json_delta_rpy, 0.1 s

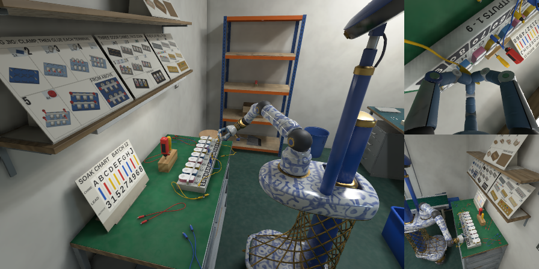R 535 -413 100, 75 45 -48, 31 40 86, 1, tips 0 -9 130, 8 2 134, -8 2 134. Base. Camera 286 1028 837, 23 -87 -43, -97 -26 0

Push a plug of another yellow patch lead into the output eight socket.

{"arm": {"position": {"x": 0.8, "y": -0.2, "z": -0.9}, "grip": 0.00}}
